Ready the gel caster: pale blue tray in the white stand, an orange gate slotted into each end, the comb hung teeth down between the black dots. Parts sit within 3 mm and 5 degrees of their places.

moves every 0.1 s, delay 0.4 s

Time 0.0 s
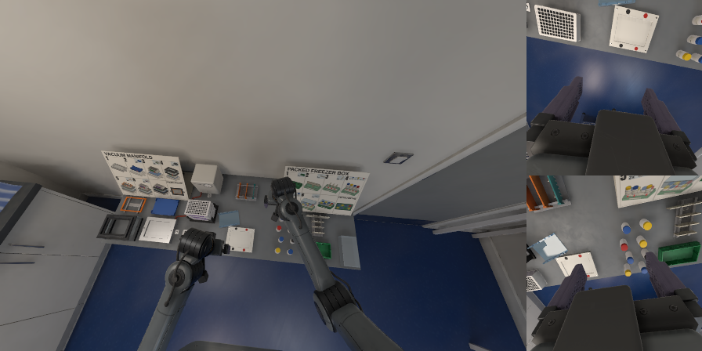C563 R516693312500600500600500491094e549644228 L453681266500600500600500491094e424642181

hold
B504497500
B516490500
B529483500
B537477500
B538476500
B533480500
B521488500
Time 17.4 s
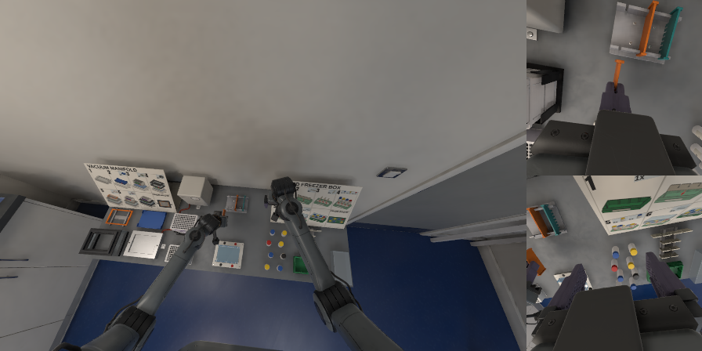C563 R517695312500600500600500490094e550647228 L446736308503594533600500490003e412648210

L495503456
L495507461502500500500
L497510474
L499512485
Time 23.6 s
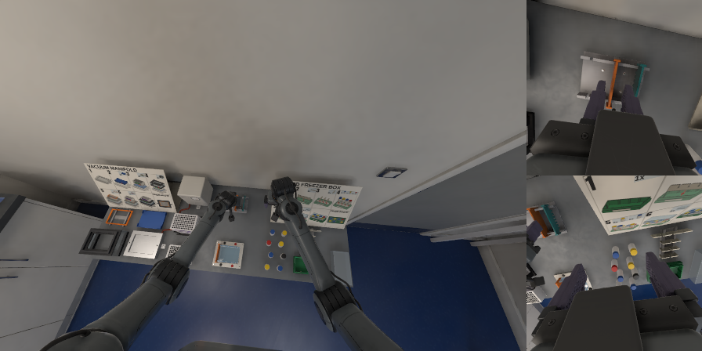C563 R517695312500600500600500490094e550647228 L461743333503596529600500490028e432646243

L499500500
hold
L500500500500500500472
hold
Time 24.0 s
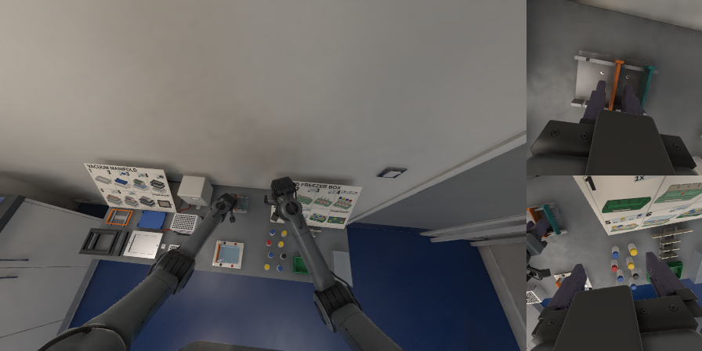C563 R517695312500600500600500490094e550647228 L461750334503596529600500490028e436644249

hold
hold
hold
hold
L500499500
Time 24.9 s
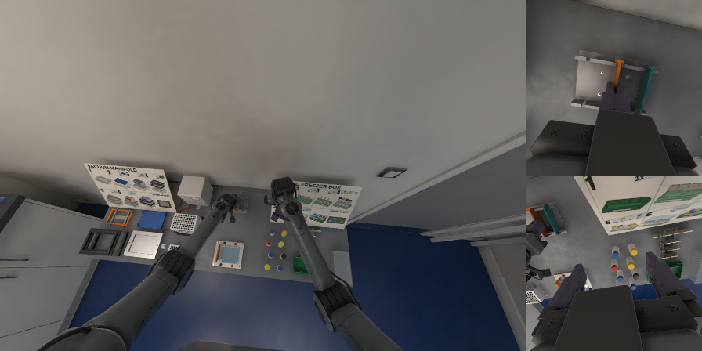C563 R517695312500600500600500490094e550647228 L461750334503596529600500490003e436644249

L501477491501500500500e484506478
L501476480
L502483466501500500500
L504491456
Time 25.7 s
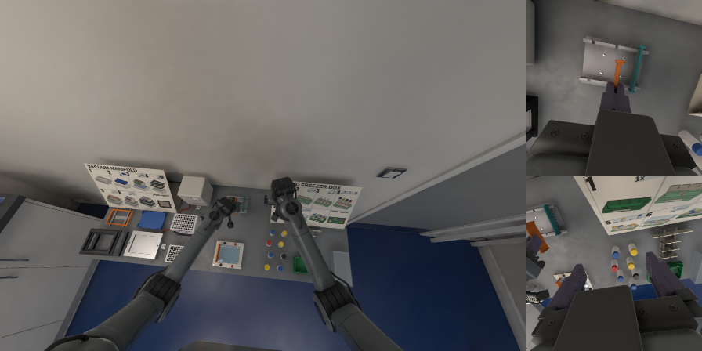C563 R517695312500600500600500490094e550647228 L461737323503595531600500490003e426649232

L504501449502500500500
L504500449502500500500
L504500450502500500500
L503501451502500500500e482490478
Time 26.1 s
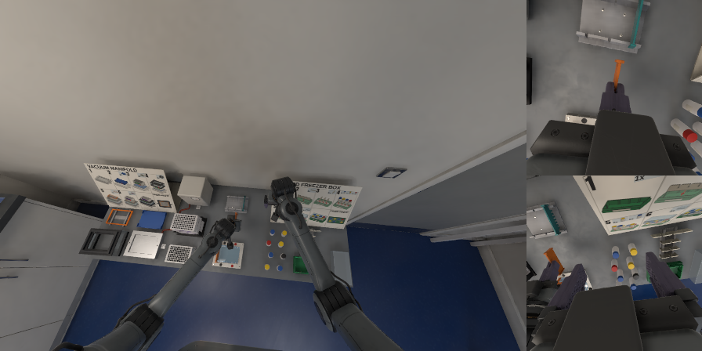C563 R517695312500600500600500490094e550647228 L463736300504594534600500490003e418649213

L504504454e486491482
L503507460501500500500
L502510473501500500500
L501512486
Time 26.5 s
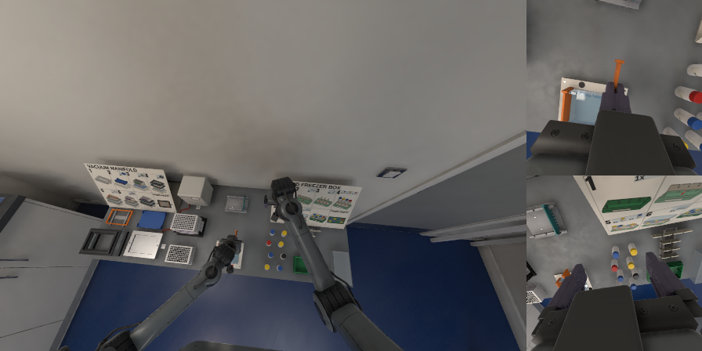C563 R517695312500600500600500490094e550647228 L465736277504593536600500490003e409646199

L501508494
hold
hold
hold
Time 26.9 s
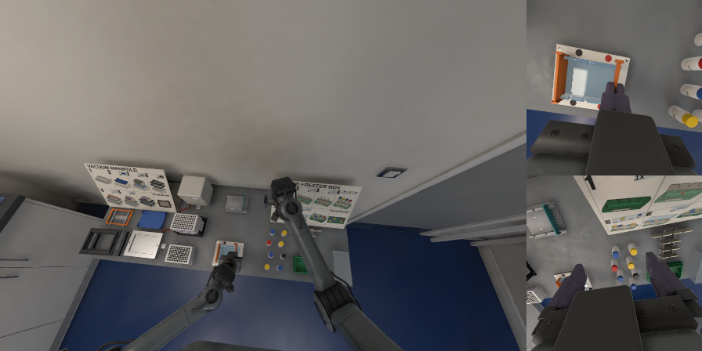C563 R517695312500600500600500490094e550647228 L466739263504592538600500490003e405643193

hold
hold
L500500501
hold
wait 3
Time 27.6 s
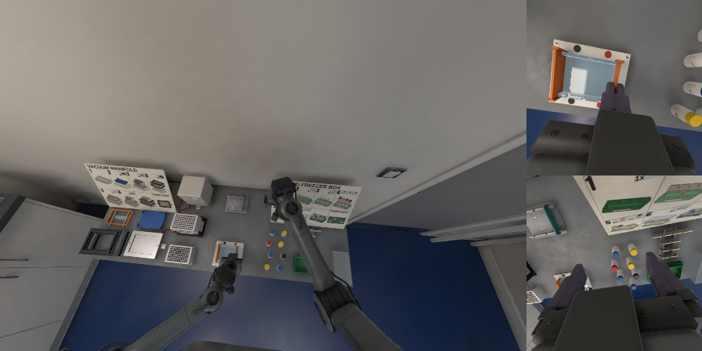C563 R517695312500600500600500490094e550647228 L466741262504593538600500490003e406643192

L500502500
L500504500
L501504501
L500503502
L500503502
L500503502499500500500
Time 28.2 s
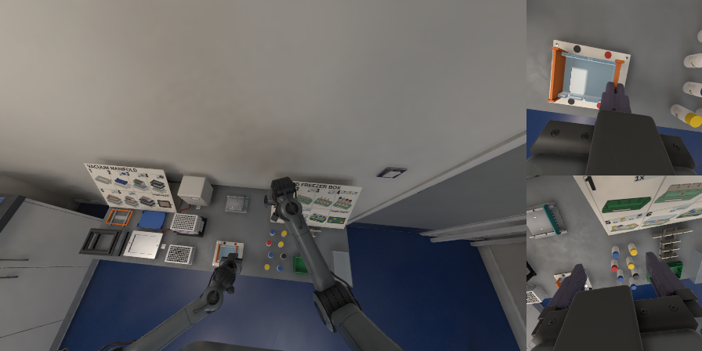C563 R517695312500600500600500490094e550647228 L466741262504593538600500490003e406643192

L500504502497500501500
L500507501495500501500
L500509501495500500500
L500509500496500500500
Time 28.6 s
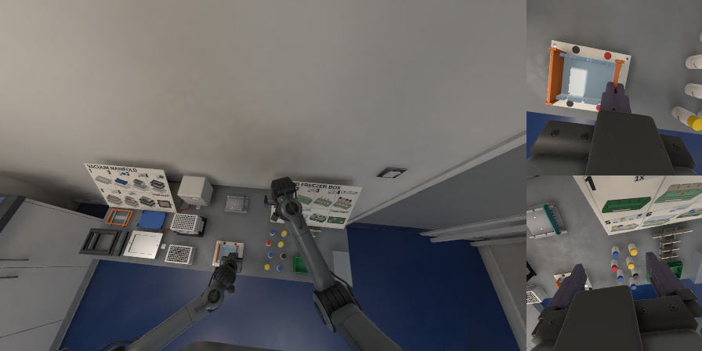C563 R517695312500600500600500490094e550647228 L466743262504592538600500490003e407643193

L500508500
L500507500499500500500
L500504500
hold
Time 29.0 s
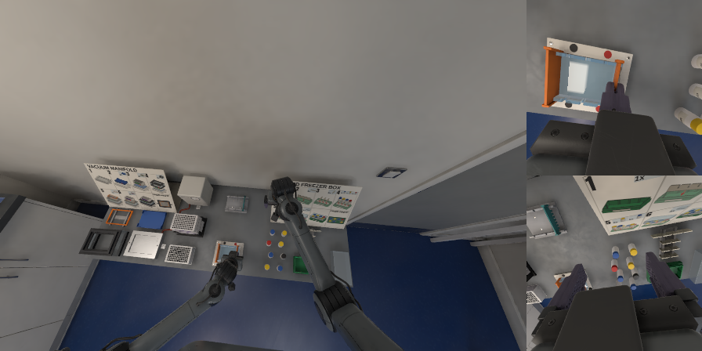C563 R517695312500600500600500490094e550647228 L466746263503595532600500491003e409645194

hold
L500501500500500500525
hold
hold
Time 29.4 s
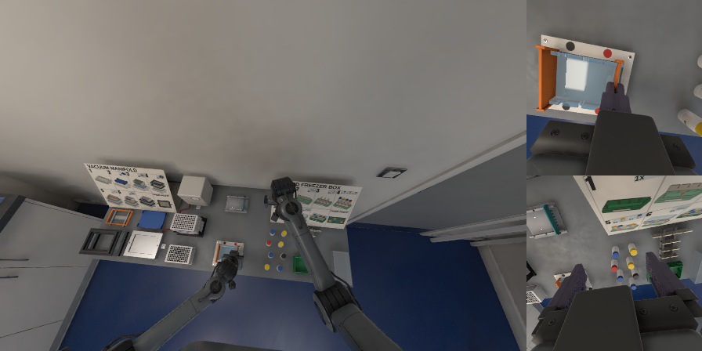C563 R517695312500600500600500490094e550647228 L466748263503595530600500490003e411645195

hold
hold
hold
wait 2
L500490500
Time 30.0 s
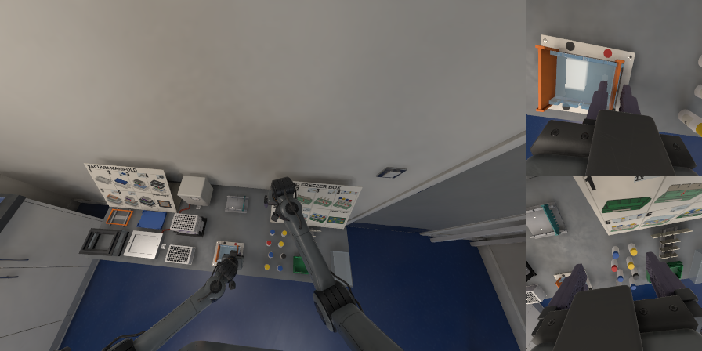C563 R517695312500600500600500490094e550647228 L466749263503596529600500490028e411645195

L500479501
L500473508
L501472519
L503482533
L504494544
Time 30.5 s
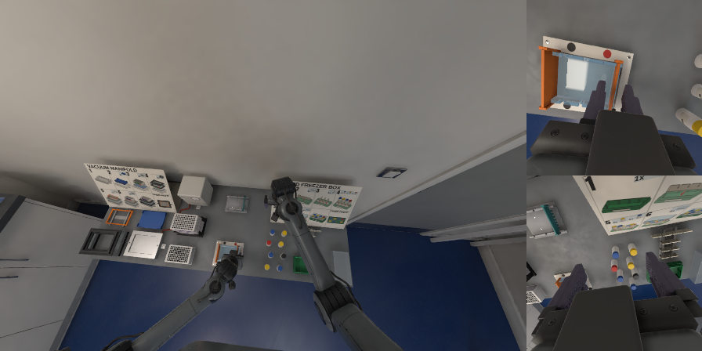C563 R517695312500600500600500490094e550647228 L466746263503595530600500490028e410645195

L505500549
L505500549
L504500548
L504501549
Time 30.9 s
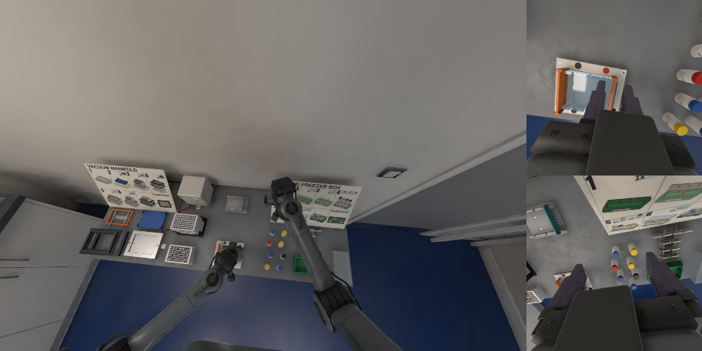C563 R517695312500600500600500490094e550647228 L467736274503596529600500490028e409645196

L504501549
L505500548
L504500548
L504500548
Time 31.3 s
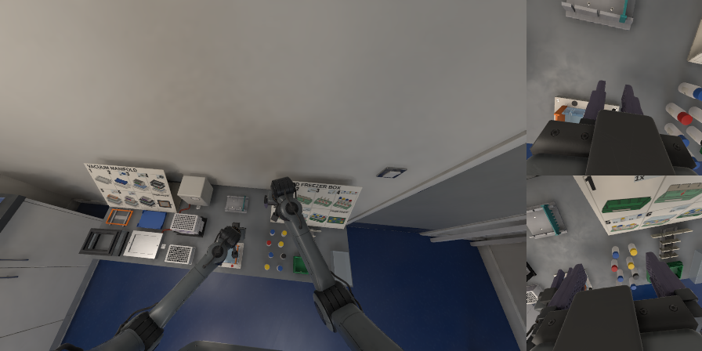C563 R517695312500600500600500490094e550647228 L469737296503596529600500490028e419649209

L504502544500501500500
L504505537
L502508526
L501509515
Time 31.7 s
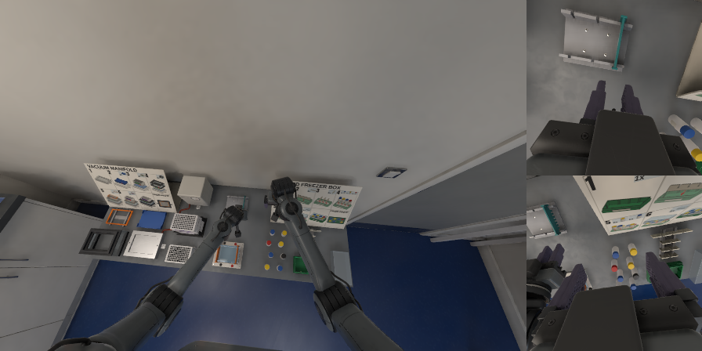C563 R517695312500600500600500490094e550647228 L471737315503596529600500490028e428650225

L500507505
hold
hold
hold
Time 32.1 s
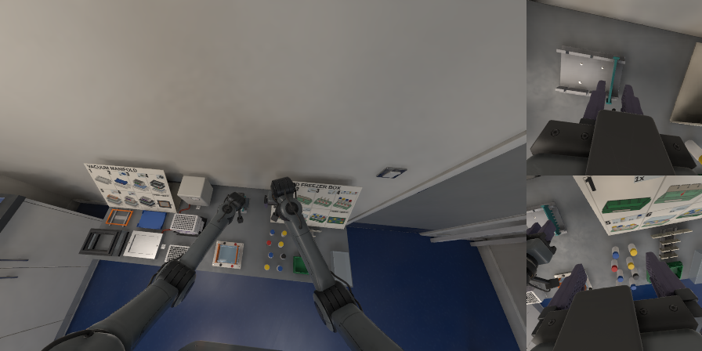C563 R517695312500600500600500490094e550647228 L472740332503596529599500490028e436647241

L499510501
L498520501500499500500
L499521501
L500518500
L500511499
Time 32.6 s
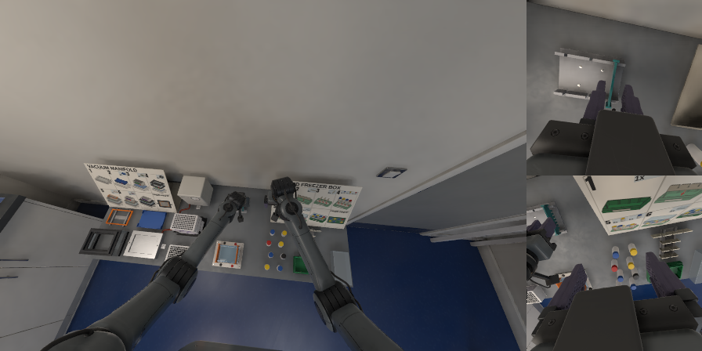C563 R517695312500600500600500490094e550647228 L472741332503596529599500490028e438646243

hold
hold
hold
L500500500500500500472
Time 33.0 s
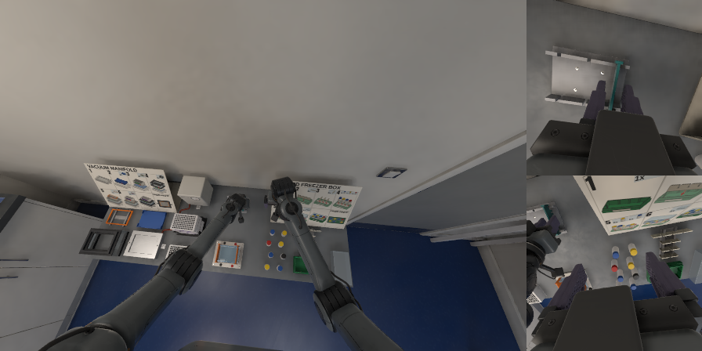C563 R517695312500600500600500490094e550647228 L472750333503596529600500490028e442643249

hold
hold
hold
hold
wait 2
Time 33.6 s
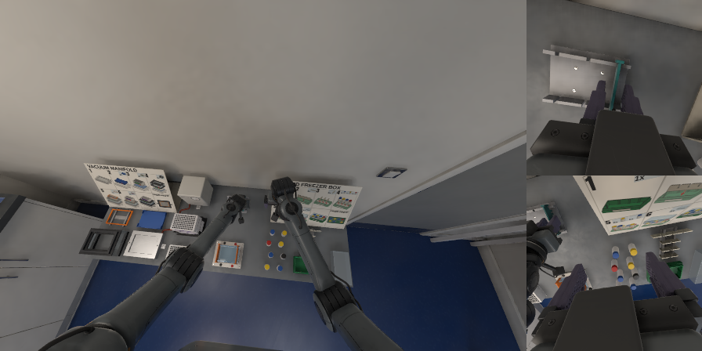C563 R517695312500600500600500490094e550647228 L472750333503596529600500490028e442643250

hold
L500499500
L500495501
L500491500
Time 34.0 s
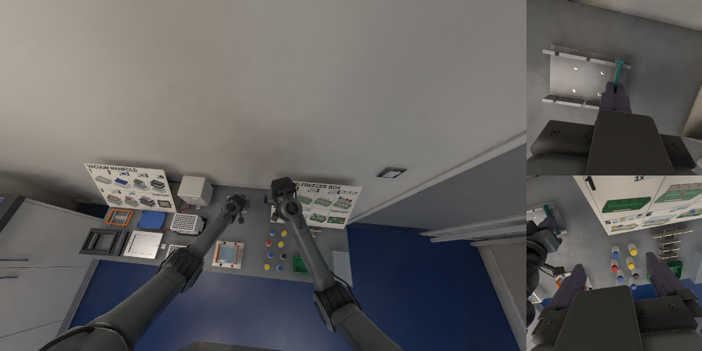C563 R517695312500600500600500490094e550647228 L472750333503596529600500490003e442643250

L500486500
L499482499
L498476494e482508480
L495473487501500500500
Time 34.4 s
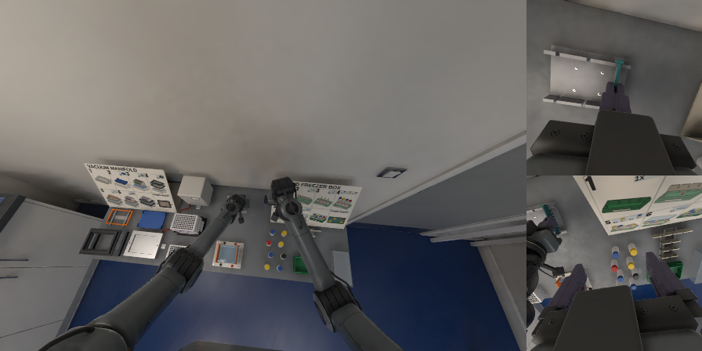C563 R517695312500600500600500490094e550647228 L472750333503596529600500490003e442644249

L490479474
L486487462501500500500
L484494456502500500500
L483498455502500500500
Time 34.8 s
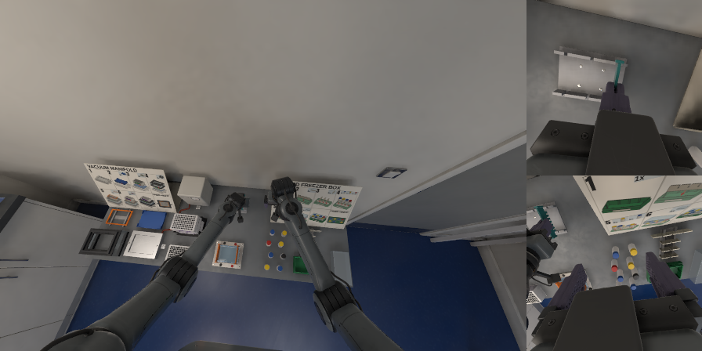C563 R518695312500600500600500490094e550647228 L472741332503596529600500491003e436647242

L483500454502500500500
L483501454502500500500
L483501454
L483501455502500500500
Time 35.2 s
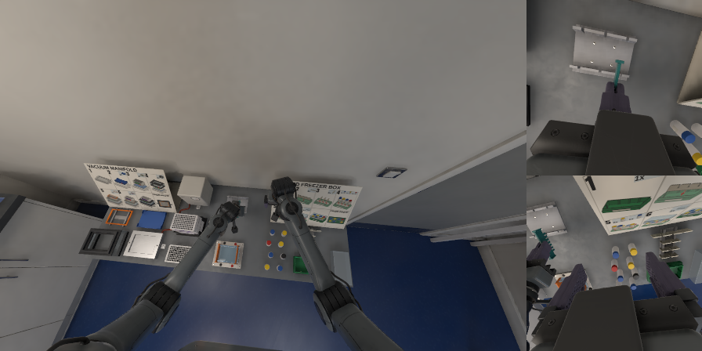C563 R517695312500600500600500490094e550647228 L466734317503595532600500490003e425650224

L483500455
L483501455502500500500
L483502456
L484505458502500500500e478482476
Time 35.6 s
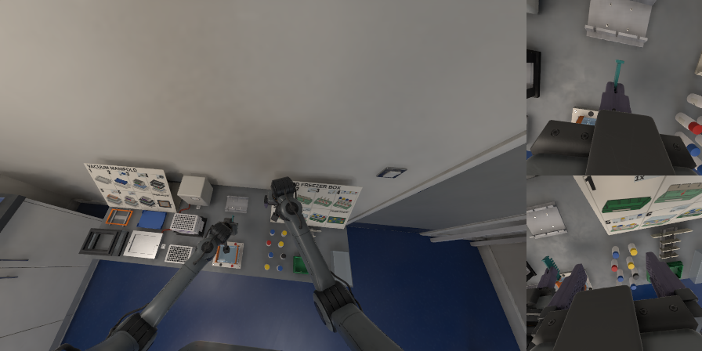C563 R517695312500600500600500490094e550647228 L458734296503594534600500490003e413648206

L487513466
L490519474
L495520485
L498517493
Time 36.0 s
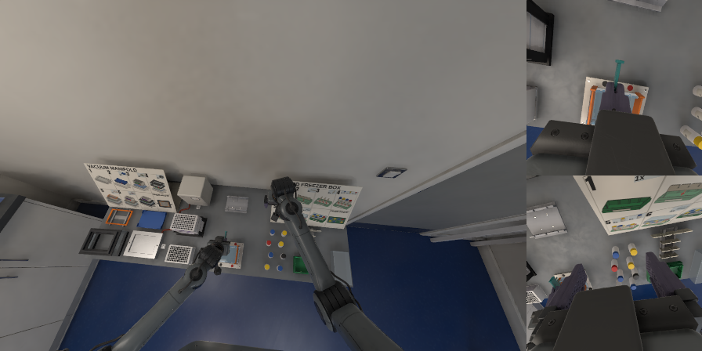C563 R517695312500600500600500490094e550647228 L451734276503593537600500490003e403641191

L500509499
L500503500
hold
hold
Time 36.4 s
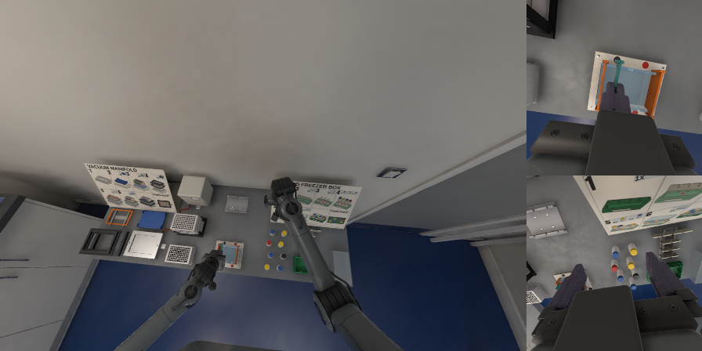C563 R517695312500600500600500490094e550647228 L446740265503593538600500490003e399638186

L500501500
L500502500501500499500
L500503500
L500504500
L500504502
